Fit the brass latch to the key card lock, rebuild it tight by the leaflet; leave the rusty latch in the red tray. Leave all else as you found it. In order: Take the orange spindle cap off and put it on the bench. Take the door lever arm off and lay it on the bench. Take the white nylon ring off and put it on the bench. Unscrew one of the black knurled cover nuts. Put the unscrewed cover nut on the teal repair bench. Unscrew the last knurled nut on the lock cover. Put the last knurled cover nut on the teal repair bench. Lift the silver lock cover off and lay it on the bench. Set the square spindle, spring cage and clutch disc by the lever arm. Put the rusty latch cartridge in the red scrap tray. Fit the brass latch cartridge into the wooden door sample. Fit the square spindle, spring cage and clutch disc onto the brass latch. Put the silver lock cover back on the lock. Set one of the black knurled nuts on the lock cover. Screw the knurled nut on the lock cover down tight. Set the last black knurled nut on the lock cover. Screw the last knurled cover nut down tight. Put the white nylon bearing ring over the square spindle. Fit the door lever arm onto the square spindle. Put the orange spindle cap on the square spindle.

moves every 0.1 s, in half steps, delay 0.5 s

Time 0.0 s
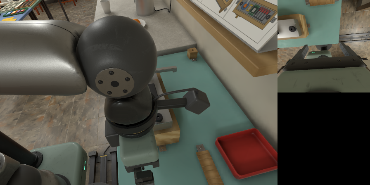C545 R493578282500600500514500401110e403516279

hold
R500500516
R500498541500500500489
R501496571
R503496596500500500488
R503496611
R501498615500500500487
R501498615
R503498617502500499487
R504498616
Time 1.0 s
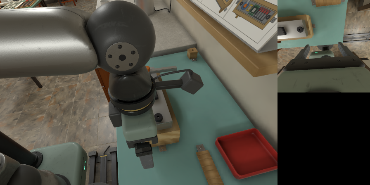C545 R494578293500600500514500401087e404516280

R503500614501500502488
R503502614
R503502614502500499492
R501504615
R503508611
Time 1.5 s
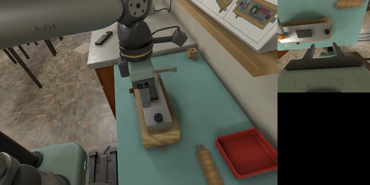C545 R495577325500600500514500401061e413517283

R502514591
R499516562
R499512534
hold
R501502502
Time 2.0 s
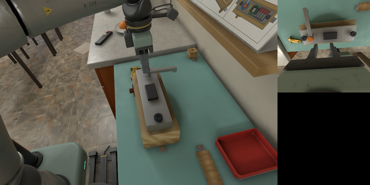C545 R495578357500600500514500401041e429522292

hold
R500500500
R500518500
R500544500
R503552500
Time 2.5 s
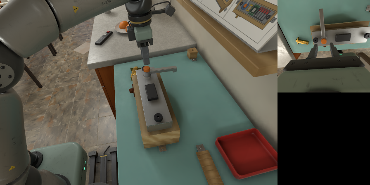C545 R496581369500600500514500401041e437526299

R500542500
R500526500
R500512500
hold
hold
R500500500500500500460
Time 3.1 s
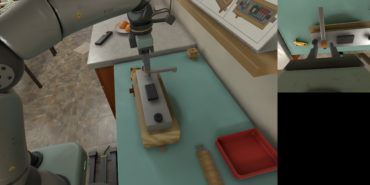C545 R496588369500600500514500401041e438526299

hold
hold
hold
hold
hold
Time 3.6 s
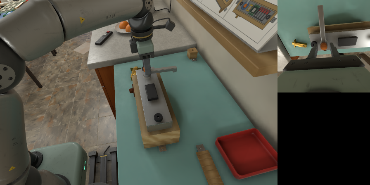C545 R496592369500600500514500401041e438526299

R500494500
R500488500
R499482498
R499480498
R500476500
R501480502
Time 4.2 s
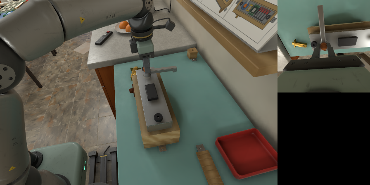C545 R496592369500600500514500401023e438526299

R500486500
hold
hold
hold
R487500477
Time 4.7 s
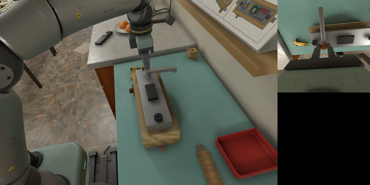C545 R496587369500600500514500401023e438526299

R472500450
R459506425
R452522410
R450544407498500501500
R454562416
R463582432
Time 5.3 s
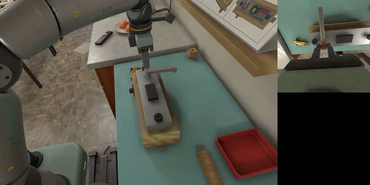C545 R495586367500600500514500401023e436525298

R470596444
R478606461
R487606475
R493590488
R496570495
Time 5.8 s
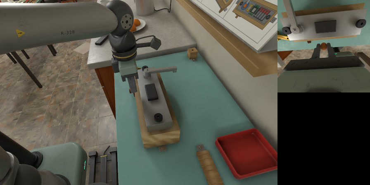C545 R483595345500600500514500401023e415518286

R499544498
R500524500
R500510500
R500504500500500500517
hold
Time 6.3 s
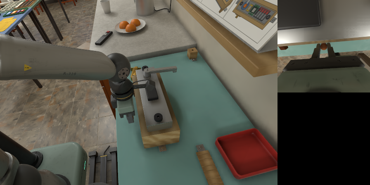C545 R477622335500600500514500401023e416518286

hold
hold
hold
hold
R500486500
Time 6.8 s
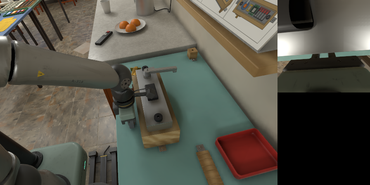C545 R477629335500600500514500401039e420519287

R500466500
R503434503
R506408508500500503497
R514392517498500504497
R524388529499500506500
R534394545499500506500
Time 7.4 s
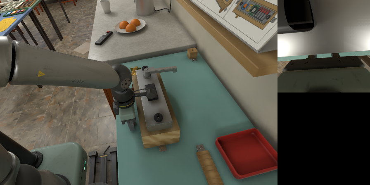C545 R477628335500600500514500401040e419518287

R544406560499500506500
R555426577499500506500
R564446587499500506496
R570470592499500506500
R569492591498500504500e608558562
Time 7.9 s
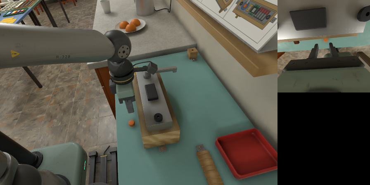C545 R480603338498600500514500401037e413517285

R553512571
R534524547
R515518524
hold
hold
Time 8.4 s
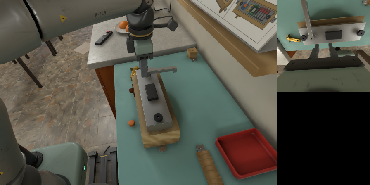C545 R495584359493600499514500401033e435524295

hold
R501520502
R500538500501500502500
R500546500
R500542500
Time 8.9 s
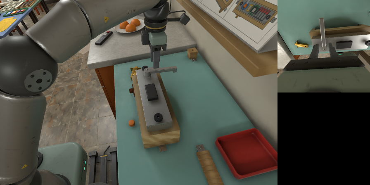C545 R504587370492600498514500401033e448533304

R500528500
R502514499
hold
hold
R500500500500500500467
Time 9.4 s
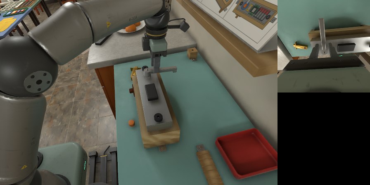C545 R504593370491600499514500401033e448533303

hold
hold
hold
hold
hold
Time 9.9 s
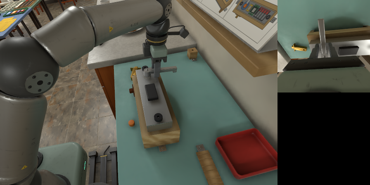C545 R504598370491600499514500401033e448533303

R500498500500500497500
R500498500501502494500
R498496501501502492500
R500496500501500492500
R499496498501500492500
R499496498502500493500
R498482501
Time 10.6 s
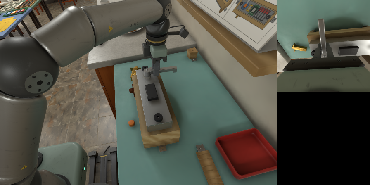C545 R504597370492600499514500401015e448533303

R500468500
R500456500
R500448503
R502448512
R502460524
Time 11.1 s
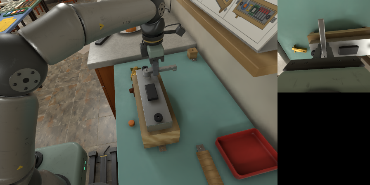C545 R503597370499600500513500401015e444530302

R505492547
R509526570
R509558580
R508578582
R507592575
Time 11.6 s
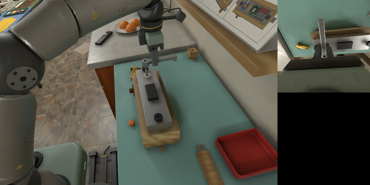C545 R504585371500600501513501401015e444530303

R506600565
R506606552
R506606542
R502590527
R500570513e515520509
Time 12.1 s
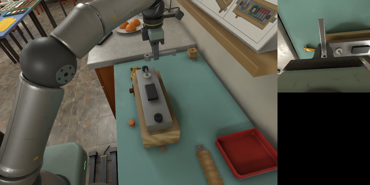C545 R506594389499600500513500401015e452541317

R503544503e511512501
R503524500e507506499
R499510498
R499504498499500498518
R500502500
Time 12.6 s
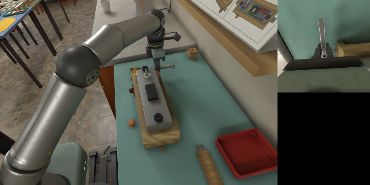C545 R507621402499600500513500401015e458553327

hold
hold
hold
hold
R500478500
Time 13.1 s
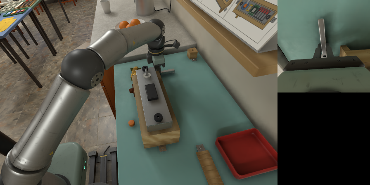C545 R507628402500600500513500401027e459554327

R499452498500502500500
R498422494500512500500
R496402485501524502504
R489388468501540502500
R484388451500552500507
R477400431499560498500
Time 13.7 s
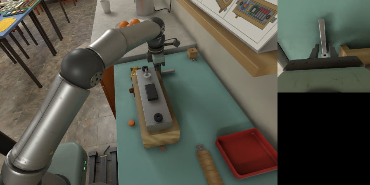C545 R507625403500600500513500401033e459554327

R472416415500562500500
R467436400498556501500
R466458399498546501500
R474486421500530500500
R484506449500516500503
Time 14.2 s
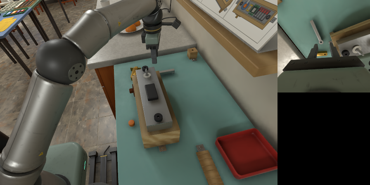C545 R504597394500600501479501402040e452544322

R494512477
R496504493
hold
hold
R500500500
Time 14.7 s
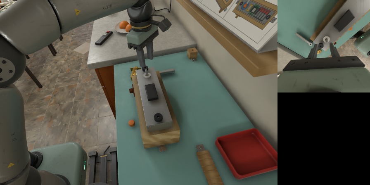C545 R496586370501600501440501420042e436527304

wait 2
R500516500
R501532502
R501544502
R500546500
R499538498
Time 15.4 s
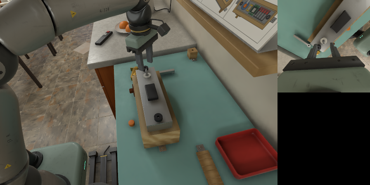C545 R495587369501600500440501420043e434525302

R500526500
R500514500
R500508500
hold
hold
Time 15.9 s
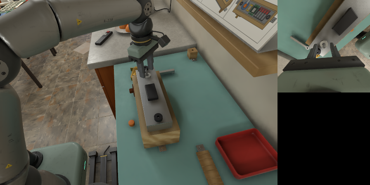C545 R496596369500600500440500420043e435526302

R500500500500500500460
R500500500500500500460
R500500500500500500471
hold
hold
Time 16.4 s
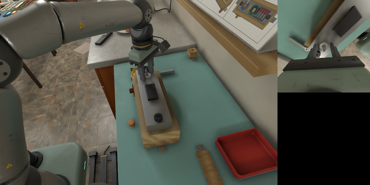C545 R496599369501600500440500420043e435526302

hold
R500478500
R500456500
R500446500
R497446497
R483444483500494503500
R466448465498486501500
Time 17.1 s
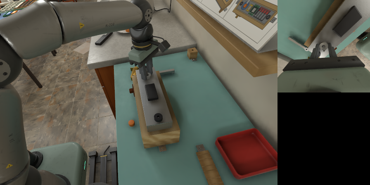C545 R496599369500600500440500420029e435526302

R449470451500478500500
R439498441500470500500
R442540442500460500500
R449578451498454501500
R461602462498450501500
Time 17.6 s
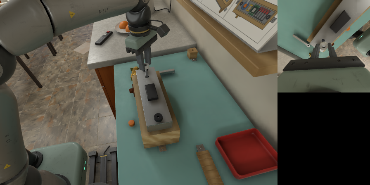C545 R493584366500600500442500418029e430523299

R473614473500448500500
R483618483500450500500
R490616490500456500500
R495598494500470500500
R497576497500484500500
